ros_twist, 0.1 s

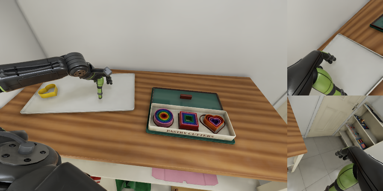R 328 -483 271, 1 0 -100, 87 -49 1, 96, tips 15 -12 123, 21 106 124, 4 106 125, -13 107 122, -28 104 102. L 424 452 91, 0 0 -100, -95 -30 0, 93, tips 15 7 124, 23 -101 126, 6 -100 125, -10 -40 66, -22 -40 60. Base. Head 30 44. Camera 91 41 522, 62 36 -69, 50 -87 0

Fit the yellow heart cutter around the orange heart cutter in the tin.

right_twist: {linear: {x: -0.004, y: 0.001, z: 0.001}, angular: {x: 0.00, y: 0.00, z: 0.00}}
right_gripper: {position: 0.096}
right_thumb: {thumb_x: 0.000, thumb_y: 0.000, thumb_z: 0.000}
right_index: {index_x: 0.000, index_y: 0.000, index_z: 0.000}
right_middle: {middle_x: 0.000, middle_y: 0.000, middle_z: 0.000}
right_ring: {ring_x: 0.000, ring_y: 0.000, ring_z: 0.000}
right_little: {little_x: 0.000, little_y: 0.000, little_z: 0.000}
left_twist: {linear: {x: -0.085, y: 0.255, z: 0.003}, angular: {x: 0.02, y: 0.11, z: 0.46}}
left_gripper: {position: 0.092}
left_thumb: {thumb_x: 0.000, thumb_y: 0.000, thumb_z: 0.000}
left_index: {index_x: 0.000, index_y: 0.000, index_z: 0.000}
left_middle: {middle_x: 0.000, middle_y: 0.000, middle_z: 0.000}
left_ring: {ring_x: 0.000, ring_y: 0.000, ring_z: 0.000}
left_little: {little_x: 0.000, little_y: 0.000, little_z: 0.000}
cmd_vel: {linear: {x: 0.000, y: 0.000}, angular: {z: 0.00}}
head: {pan: 0.00, tilt: 0.00}
